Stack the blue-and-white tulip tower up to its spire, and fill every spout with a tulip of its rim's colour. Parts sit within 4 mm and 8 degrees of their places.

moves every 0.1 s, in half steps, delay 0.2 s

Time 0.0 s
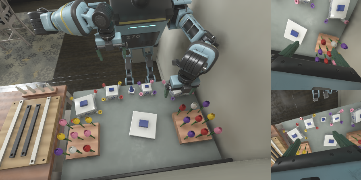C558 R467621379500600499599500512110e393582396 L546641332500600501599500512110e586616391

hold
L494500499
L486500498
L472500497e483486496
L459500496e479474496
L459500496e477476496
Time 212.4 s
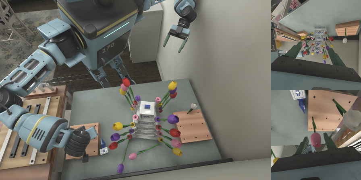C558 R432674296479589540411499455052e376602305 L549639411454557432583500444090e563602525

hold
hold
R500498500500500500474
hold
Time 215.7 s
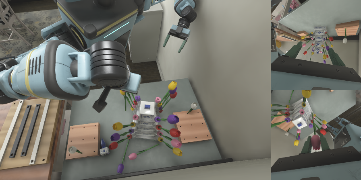C558 R492594318507594533406495533027e417564306 L549639411454557432583500444090e563602525

R591442531496528501500
R593456532496530501500
R593480532494532500500
R591506531494530500500
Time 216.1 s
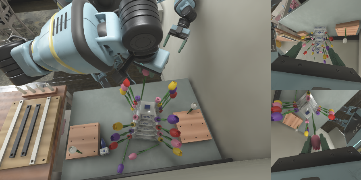C558 R511581324512595528415496553027e435555315 L549639411454557432583500444090e563602525

R578538525496526501500
R561560518496524499500
R535562508496516499500
R515554500498508499500
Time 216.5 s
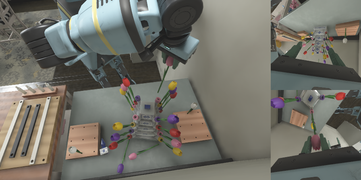C558 R530584331517596521428497570027e447555321 L549639411454557432583500444090e563602525

R503534497
R499520498500502500500
R498508499
hold
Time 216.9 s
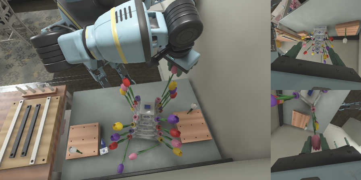C558 R533594331518596519433498574027e448558319 L549639411454557432583500444090e563602525

hold
R498504499
R495510503
R493516504499500502500e494498498
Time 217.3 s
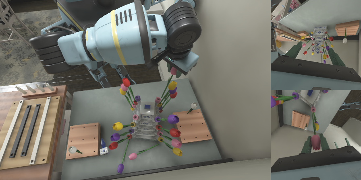C558 R533595331518597519433498574027e447558319 L549639411454557432583500444090e563602525

R493522504499500504500e496498499
R494528505498500506500
R498534501496500507500
R498542499493500508500
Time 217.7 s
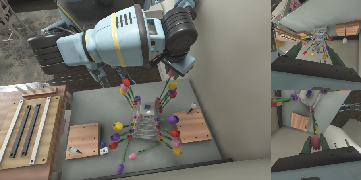C558 R531599332516597518433497574027e447558319 L549638411454557432583500444090e562602525

R498542501493500508500
R498542501493500508500
R500540500494500507500
R500530500494500505500
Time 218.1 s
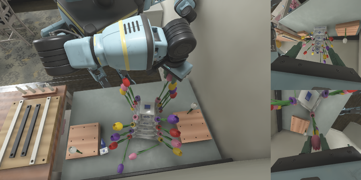C558 R531608332510599513433497574027e449560319 L549639411454557432583500444090e563602525

R500518500497500503500
R500508500498500501500
hold
R498502499
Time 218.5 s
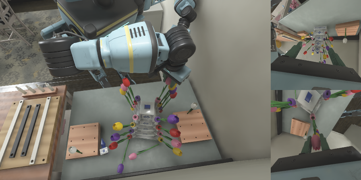C558 R531613332507599510433497575027e450561319 L549639411454557432583500444090e563602525

hold
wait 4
R500502500500500500525
hold
R500500500
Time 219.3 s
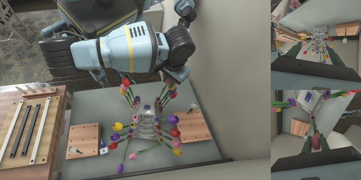C558 R531613332508599510433498575027e450561319 L549639411454557432583500444090e563602525

hold
hold
hold
hold
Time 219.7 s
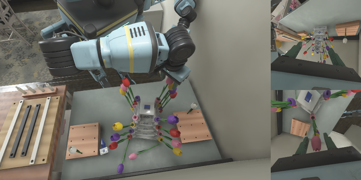C558 R531613332508599510433498575052e450561319 L549639411454557432583500444090e563602525

hold
R499494498
R499482498
R497464495
R495442494
R487436488499496502500
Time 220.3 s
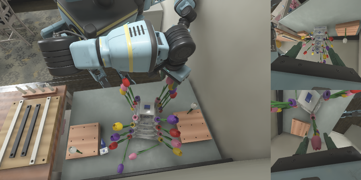C558 R531610332508599510433498575052e450560319 L549639411454557432583500444090e563602525

R472444481495492503500
R452472473493488502508
R430506471489482503500
R416536468486476504500
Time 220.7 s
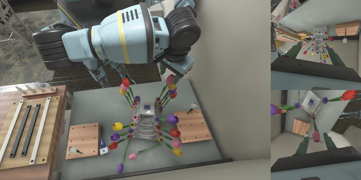C558 R526598329506599508431499572054e445555320 L549639411454557432583500444090e563602525

R411550469486474504500e419506465
R408556472486474504500
R409558475484476504500
R411558475484476504500e420532466
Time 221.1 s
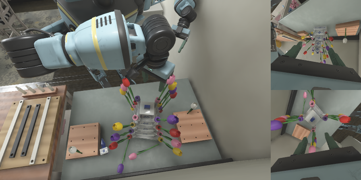C558 R508606322503600499419503559060e428557312 L549639411454557432583500444090e563603525

R413560476486476504500e423548464
R414564474486474504500e423546473
R416568475486474506500
R417566477486474506500
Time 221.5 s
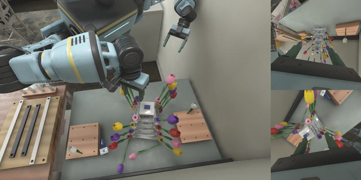C558 R490619316502599488410507543060e411565305 L549639411454557432583500444090e563603525

R421572478486476504500
R427576480486476504500
R429578479484476504500e433570493
R431580479484474504500e432572498
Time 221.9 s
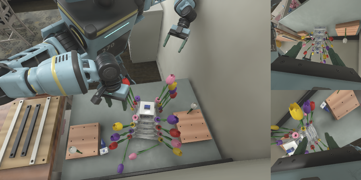C558 R472634311503597477403508524060e395575303 L549639411454557432583500444090e562603525

R435584480484474504500e429560506
R438588484486476504500e436560510
R442590485486476504500e436566518
R444588483484476504500e432568524
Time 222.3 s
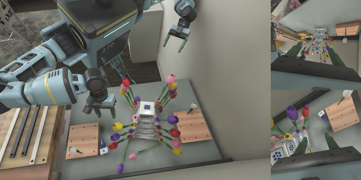C558 R458652307505594467400507505060e381590304 L549639411454557432583500444090e563602525

R447590482484476504500e438564527
R452584477485478502500e443548531
R460582473487480502500
R472572462491484502500
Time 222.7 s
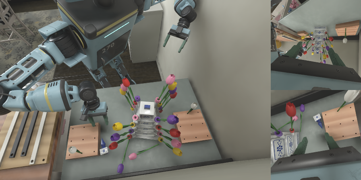C558 R446671303509590458401503487060e368603309 L549639411454557432583500444090e563603525

R485564454493488502500
R495552448496492501500
R505542447
R510534447
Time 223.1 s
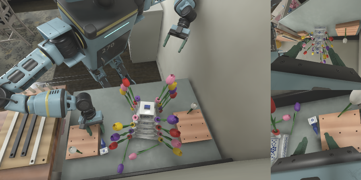C558 R441686294512588454403501476060e366606311 L549639411454557432583500444090e562602525

R511530449
R508524459
R509518471
R505510485
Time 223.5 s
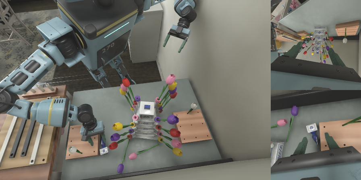C558 R443694283513588454403501475060e370606308 L549639411454557432583500444090e563602525

R502504494
hold
hold
R505502504498500499506
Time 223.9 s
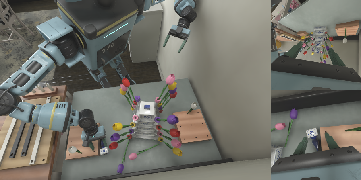C558 R444696280513588454403501475060e372607307 L549639411454557432583500444090e563602525

R511504505496502499500
R520508510496504499500
R525510514496504499500
R528514517496504501500
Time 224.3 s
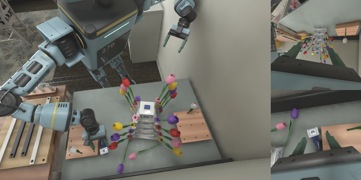C558 R446697281513587452403501476066e374607306 L549639411454557432583500444090e563602525

R526516516494504500500
R519520512496504499500
R514524510
R509528511
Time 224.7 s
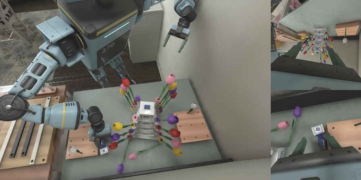C558 R450698283510584447402499480067e382610303 L549639411454557432583500444090e563602525

R503530511506498493500
R497530510
R493530510
R489530509
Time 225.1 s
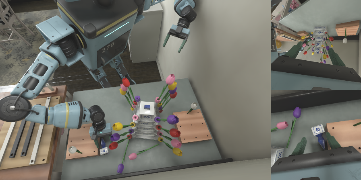C558 R450699283508583444402496479066e383610302 L549639411454557432583500444090e563602525

R485530508
R483530507511502493500
R481530507
hold
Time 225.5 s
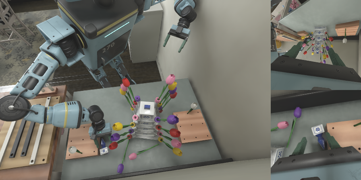C558 R450699283510582444402497478065e381610303 L550639411454557432583500444090e563602525

hold
R483526507
R486520506
R489510507
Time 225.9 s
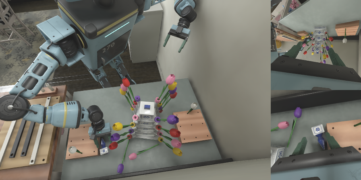C558 R450698283511582444402498478065e381610303 L550639411454557432583500444090e563602525

R495502509
R505496510
R515494507
R518494501
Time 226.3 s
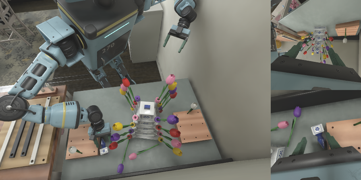C558 R450698285511584447402500479066e380610303 L549639411454557432583500444090e563603525

R513498500
R506500500
hold
hold
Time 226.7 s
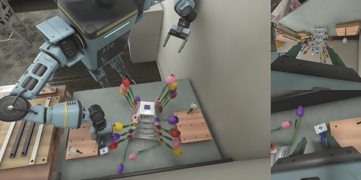C558 R453697285511585448402501480066e382610303 L549639411454557432583500444090e563602525

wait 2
R498506499
R498510501
R498512501
R496512499
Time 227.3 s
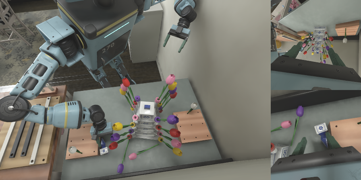C558 R453698285511585448402501480066e382610303 L549639411454557432583500444090e563602525

R494512498
R492508500
R492506500
R490504499
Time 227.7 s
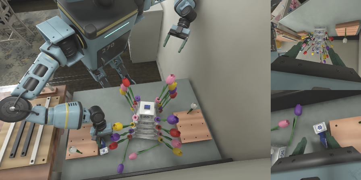C558 R452700284511585448402501480066e382611303 L549639411454557432583500444090e563602525

R488502498
R487500500
R484500499
R480500498
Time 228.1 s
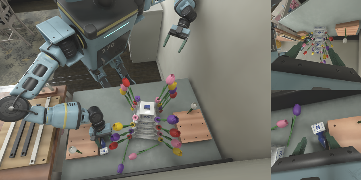C558 R451701284512584448402501479065e380611303 L549639411454557432583500444090e562602525

R478500497
R476502497
R476502497
R498500499499502502500
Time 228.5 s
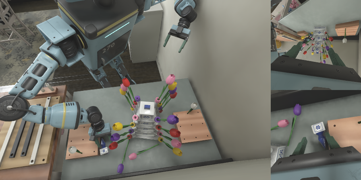C558 R450701284515584448403503478063e379611304 L550639411454557432583500444090e563602525

hold
R494502500
hold
hold
